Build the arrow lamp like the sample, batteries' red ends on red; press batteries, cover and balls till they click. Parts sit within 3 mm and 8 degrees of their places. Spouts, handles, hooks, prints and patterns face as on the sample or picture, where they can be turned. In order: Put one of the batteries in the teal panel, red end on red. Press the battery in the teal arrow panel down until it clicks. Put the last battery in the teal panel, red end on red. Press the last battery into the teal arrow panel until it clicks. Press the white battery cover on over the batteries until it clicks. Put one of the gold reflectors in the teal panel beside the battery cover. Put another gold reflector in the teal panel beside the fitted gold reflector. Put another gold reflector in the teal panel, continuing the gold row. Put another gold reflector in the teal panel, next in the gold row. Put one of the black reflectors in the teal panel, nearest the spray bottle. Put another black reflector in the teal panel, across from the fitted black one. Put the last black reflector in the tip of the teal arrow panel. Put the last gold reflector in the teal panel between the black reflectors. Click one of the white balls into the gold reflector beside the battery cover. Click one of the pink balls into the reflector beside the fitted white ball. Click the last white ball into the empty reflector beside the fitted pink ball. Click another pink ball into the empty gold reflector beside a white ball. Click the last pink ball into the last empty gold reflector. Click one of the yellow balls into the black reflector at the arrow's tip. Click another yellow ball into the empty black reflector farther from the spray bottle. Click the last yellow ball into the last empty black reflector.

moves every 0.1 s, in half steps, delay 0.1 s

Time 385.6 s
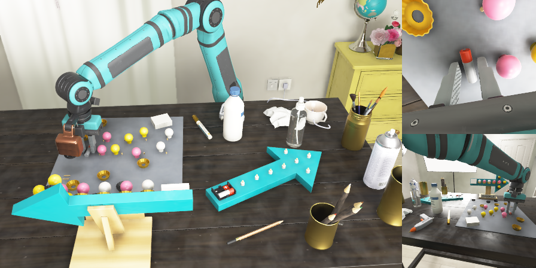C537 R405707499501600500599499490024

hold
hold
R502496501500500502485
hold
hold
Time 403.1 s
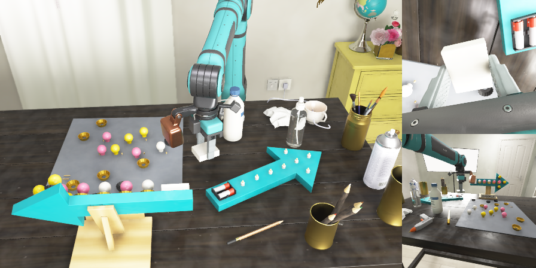C537 R504685466499600500547501412051

R561528400500496498500
R542536431498496499500
R524536459
R512526481
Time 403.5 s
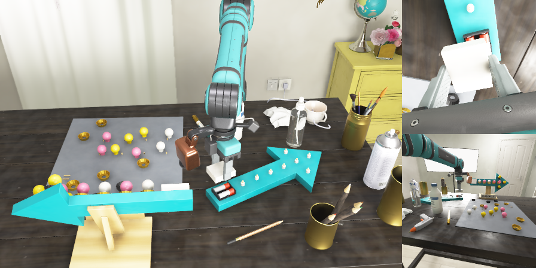C537 R513689450500600501548501413051

hold
hold
hold
hold
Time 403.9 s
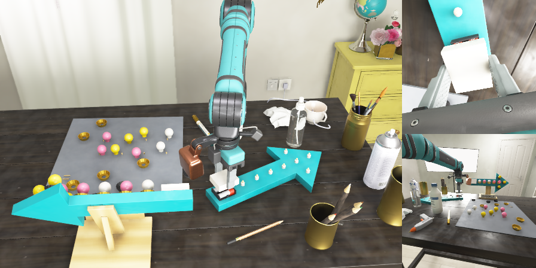C537 R514692448500600500549500413051

hold
hold
hold
R497496503
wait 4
